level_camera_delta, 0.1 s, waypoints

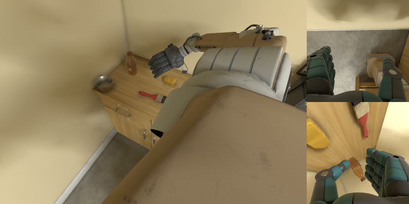R 29 581 689, -73 68 4, -54 -54 -65, 50, tips 0 -39 180, 43 36 183, 14 36 183, -14 36 183, -43 36 183. L -746 561 -190, 0 100 0, 49 0 87, 156, tips 0 97 180, 43 -93 183, 14 -93 183, -14 -93 183, -43 -93 183. Camera 717, 0 80 60, 100 0 0

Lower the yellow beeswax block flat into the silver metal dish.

R519506504502506501501t500499500i500500500m500500500r500500500l500500500 L500501500500500500500
